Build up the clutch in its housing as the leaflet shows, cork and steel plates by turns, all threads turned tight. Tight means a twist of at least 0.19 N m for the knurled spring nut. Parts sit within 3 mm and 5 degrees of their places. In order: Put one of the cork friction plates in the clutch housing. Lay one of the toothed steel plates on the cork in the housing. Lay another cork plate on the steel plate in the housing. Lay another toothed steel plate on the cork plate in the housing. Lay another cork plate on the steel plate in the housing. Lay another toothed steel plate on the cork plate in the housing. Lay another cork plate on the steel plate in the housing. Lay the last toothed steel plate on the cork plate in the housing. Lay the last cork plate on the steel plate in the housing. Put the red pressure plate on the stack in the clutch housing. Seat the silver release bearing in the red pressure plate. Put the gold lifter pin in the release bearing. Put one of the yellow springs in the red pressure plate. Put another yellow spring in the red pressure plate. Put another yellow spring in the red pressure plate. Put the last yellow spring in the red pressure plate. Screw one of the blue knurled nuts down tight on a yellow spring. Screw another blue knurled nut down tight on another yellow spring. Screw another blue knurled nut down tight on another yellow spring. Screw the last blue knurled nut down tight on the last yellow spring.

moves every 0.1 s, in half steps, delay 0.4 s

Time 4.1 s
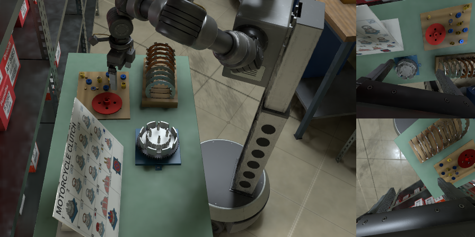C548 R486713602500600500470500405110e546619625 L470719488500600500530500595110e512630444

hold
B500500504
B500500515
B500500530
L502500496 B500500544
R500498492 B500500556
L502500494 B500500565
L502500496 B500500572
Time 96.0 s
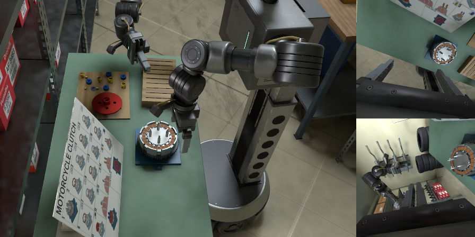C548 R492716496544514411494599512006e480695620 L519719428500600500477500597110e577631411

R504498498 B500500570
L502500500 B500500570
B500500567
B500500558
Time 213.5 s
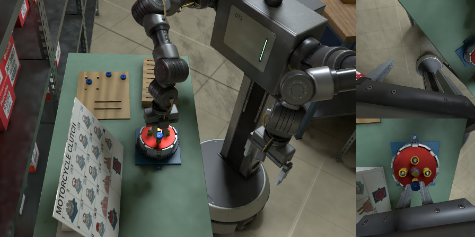C548 R506762462500600500596500527022e492669518 L578719402500600500438500579110e638631411

hold
hold
R500500500
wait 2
R498486506500498500500
R494474516500492500500
R480470548500476500500
R466476584500458500500
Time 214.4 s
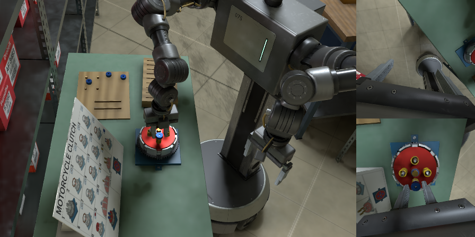C548 R505762462500600500597500526032e492669518 L578719402500600500438500579110e637631411

R455484612500444500500e434458592
R449490626500438500500e437460604
R449494630500436500500e443466608
R451498628500434500500e447476612
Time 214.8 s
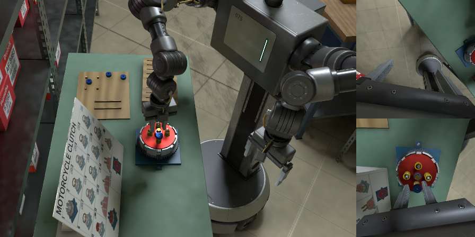C548 R503758468500600500593500537032e489665521 L578720402500600500438500579110e637631411

R453508626500434500500e453486612
R451520626502436500500
R451528626502436500500
R451532624502434500500e459536622
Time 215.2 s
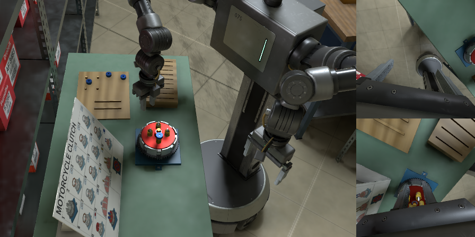C548 R492756494500600499567501574032e475657542 L578719402500600500438500579110e638631411

R451536624500434500500e463556634
R451538626500434500500e475558638
R451536624500434502500e489560638
R453536622502434502500e499558638
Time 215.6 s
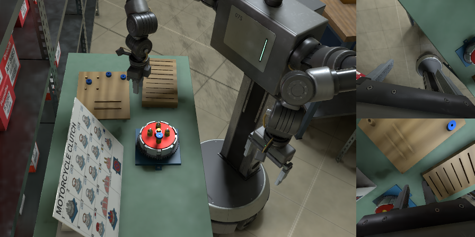C548 R482760520500600499527501596032e466656566 L578720402500600500438500579110e638631411

R457540612502440502500e509548622
R464544594500448500500e516544594
R478540556500466500500e510542560
R490532524502482500500e502534524
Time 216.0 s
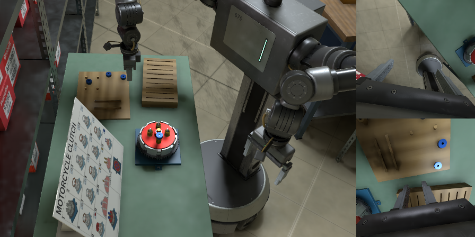C548 R471768545500600499481501598032e460668594 L578719402500600500438500579110e638631411

R496516504
hold
hold
hold
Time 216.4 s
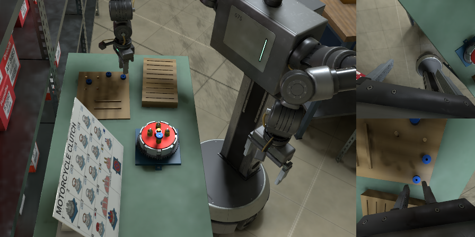C548 R465776562500600499451501587032e462678615 L578719402500600500438500579110e638631411

hold
hold
hold
hold
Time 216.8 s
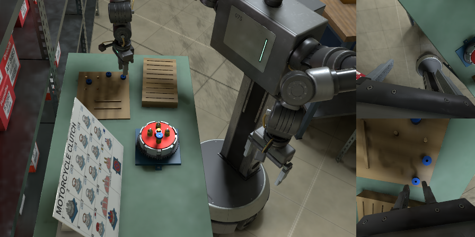C548 R465778562500600500450500587032e462680615 L578719402500600500438500579110e638631411

hold
R500508500
R500518500498498500500
R500530500
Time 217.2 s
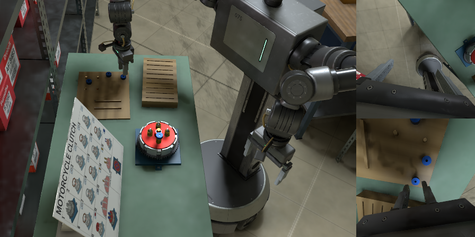C548 R464778562500600500450500587032e462680615 L578720402500600500438500579110e637631411

R500538500
R500534500
R500524500
R500512500
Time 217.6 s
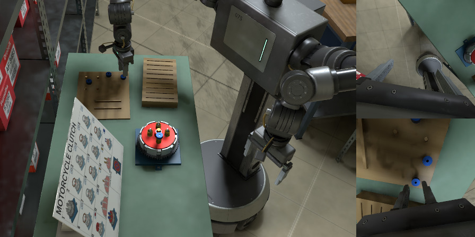C548 R465781562500600499449501586032e461682615 L578719402500600500438500579110e637631411

hold
hold
hold
R500500500500500502479
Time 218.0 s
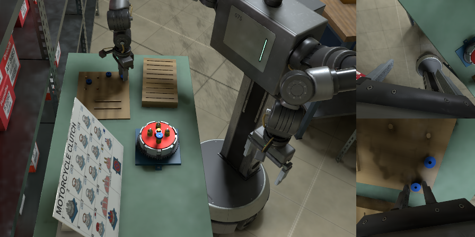C548 R464786562500600500449501586032e461685614 L578719402500600500438500579110e638631411

hold
hold
hold
hold
hold
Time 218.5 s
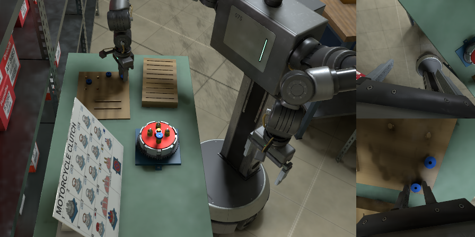C548 R464787562500600499449500586026e461685614 L578719402500600500438500579110e638631411

R500484500
R502464498
R504442492500494500500
R512428480502480500500
R526430450502452500500
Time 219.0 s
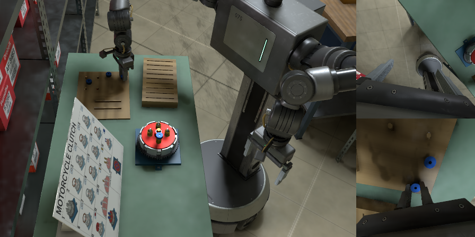C548 R464787562500600500449500586022e461685614 L578719402500600500438500579110e638631411

R540442420502422500500
R550454400502402500500
R555456392500394498500
R557458390500392498500e499458380
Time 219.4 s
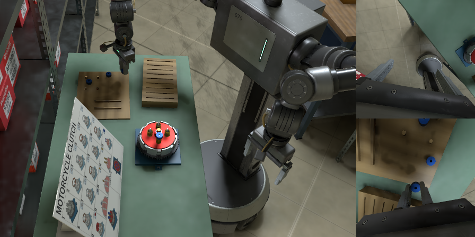C548 R467772557499600499436500577022e461678611 L578719402500600500438500579110e637631411

R557456392500392500500e509454376
R555456392500392500500e519456378
R555458392500394500500e525462388
R557464388500392500500e535466384
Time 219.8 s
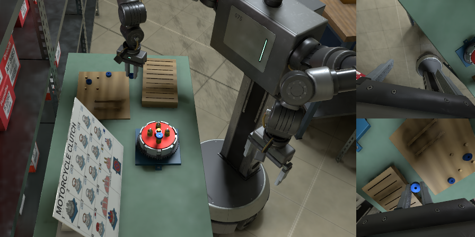C548 R478763536500600500401500514022e459670588 L578720402500600500438500579110e637631411

R555472390500392500500e541472388
R557486388500392498500e549482386
R557496388500394500500
R559502384498392500500
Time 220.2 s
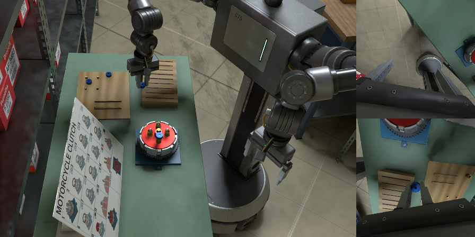C548 R489755516499600500414500449022e463663569 L578720402500600500438500579110e637631411

R557504386498392500500
R553510396500398500500
R548514410500410500500
R530518442498440500500
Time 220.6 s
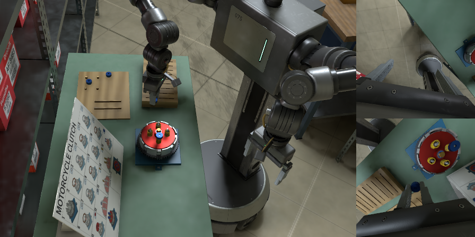C548 R501753492500600500474500403022e473659545 L578719402500600500438500579110e637631411

R514518472498468500500
R502512494498488500500
hold
R498500502
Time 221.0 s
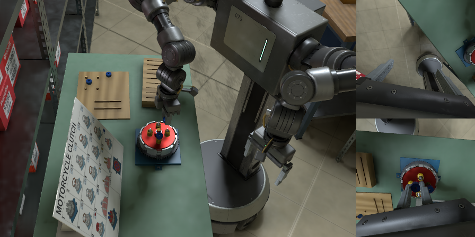C548 R512756471500600501544501410022e490660523 L578720402500600500438500579110e637631411

hold
hold
R500504502
R500506502
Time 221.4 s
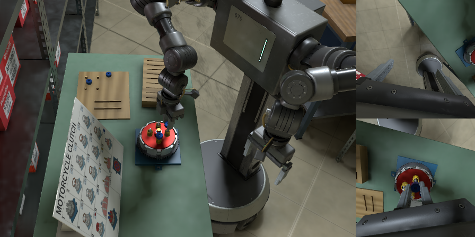C548 R513757470500600500549500413022e491661522 L578719402500600500438500579110e638631411

R500512502
R500516500
R500518500
R500516500
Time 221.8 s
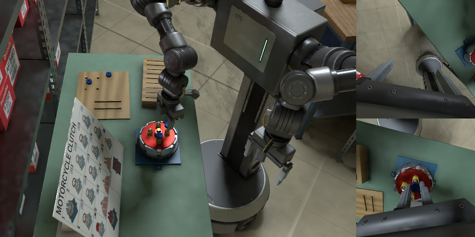C548 R513758470500600500549500413022e491661522 L578720402500600500438500579110e638631411

R500514500
R500508502
R500504502
hold
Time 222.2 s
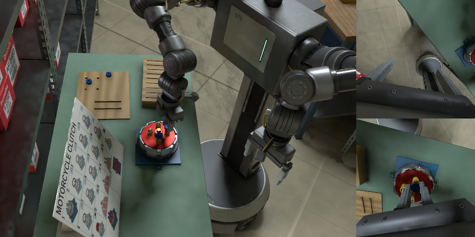C548 R513761470500600500548500413022e491663521 L578720402500600500438500579110e638631411

hold
R500500500500548500500
R500500500500598500500
R500498500500620500500
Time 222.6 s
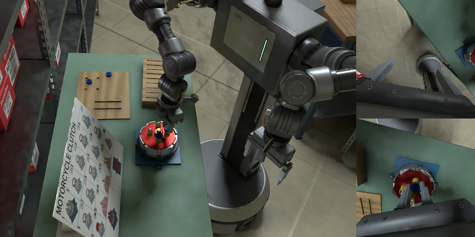C548 R513763470500600500549500413022e490664521 L578720402500600500438500579110e638631411

R500498500500622500500
R500498502500624500500e492518502
R500498502500624500500e498504500
R500498502500624500500e500500500
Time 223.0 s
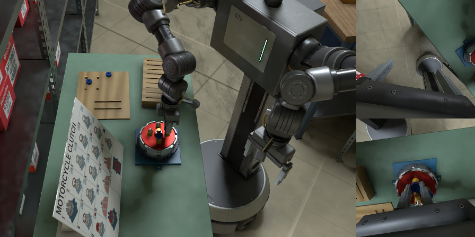C548 R513763470500600500507500400022e489667521 L578720402500600500438500579110e638631411

R500498502500624500500e502494500
R500498502500624500500
R500498502500622500500e500498500
R500498502500624500500e500498500
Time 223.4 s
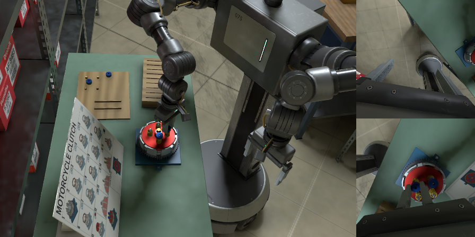C548 R513763470500600500428500431022e488670521 L578719402500600500438500579110e637630411

R500498502500624500500e502492500
R500498502500624500500
R500498502500622500500e502496500
R500496502500624500500
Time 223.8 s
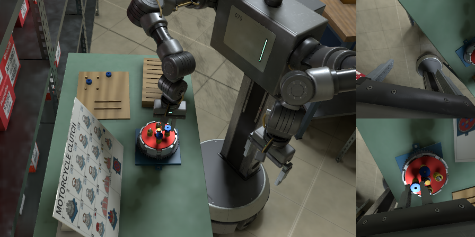C548 R513763470500600500403500523022e488670521 L578719402500600500438500579110e637630411

R500496502500624502500e504494498
R500496502500624500500e500498500
R500496502500622500500e504492498
R500496502500624500500e502500498
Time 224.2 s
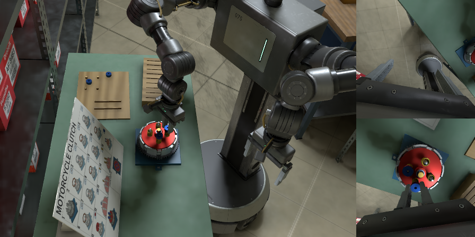C548 R513763470500600500446500584022e487671521 L578720402500600500438500579110e638631411

R500496502500622500500e504494498
R500496500500624500500
R500496500500624500500e502498498
R500496500500624500500e500500500
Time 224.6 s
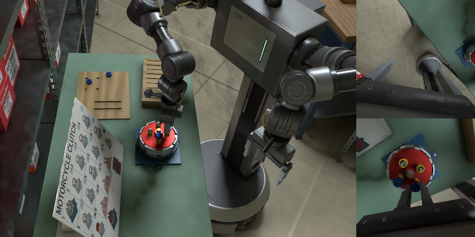C548 R513763470500600500531500595022e488670521 L578720402500600500438500579110e637630411

R500496502500622500500e504492498
R500496502500622500500
R500496502500616500500e496514500
R500496502500574500500
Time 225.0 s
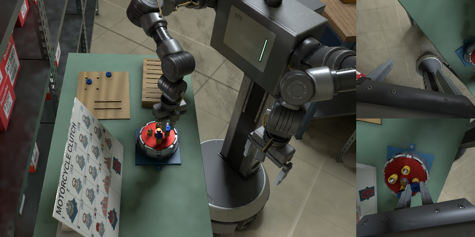C548 R513763470500600500593500536022e487671521 L578719402500600500438500579110e638630411

R500496500500530500500
hold
hold
hold
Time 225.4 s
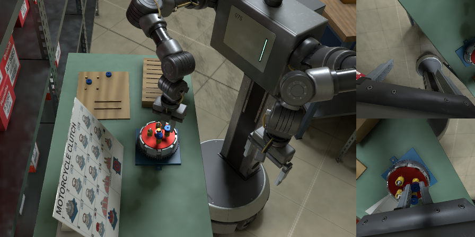C548 R513763470500600500590500456022e487672521 L578720402500600500438500579110e637630411

R500496500500452500510
R500496500500402500509e510472498
R500496500500378500500
R500498502500376500500
R500500500500376500500e514472496
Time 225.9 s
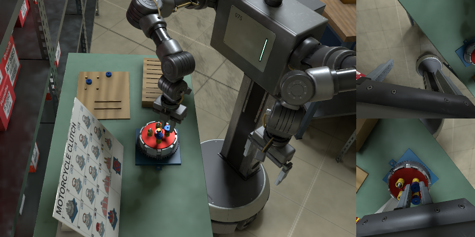C548 R513763470500600500587500451022e487673521 L578720402500600500438500579110e637630411

R500502500500376500500
R500500500500376500500
R500500502500376500500e518468496
R500498500500376500500
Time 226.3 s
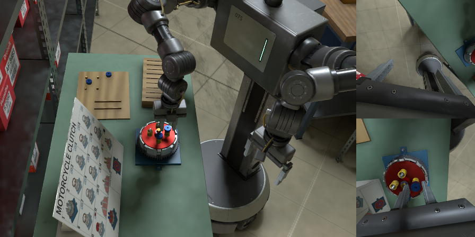C548 R513762470500600500597500526032e489668521 L578720402500600500438500579110e637631411

R500498500500376500500
R500500500500378500500
R500500502500376500500e510486498
R502500502500376500500e504494500
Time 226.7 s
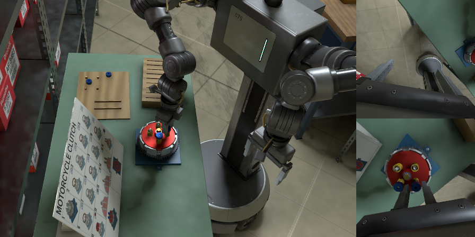C548 R513763470500600500542500591031e492662520 L578719402500600500438500579110e637631411

R500500500500376500500e502496500
R500500500500378500500e500500500
R500498500500376500500
R500500500500374500500e498500502
